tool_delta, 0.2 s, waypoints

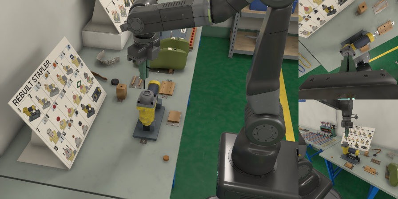R -13 621 912, 0 100 0, 62 1 78, 3. Base. Camera 1673, 0 62 78, 100 -1 0

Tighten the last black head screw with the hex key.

R493498497499500446497
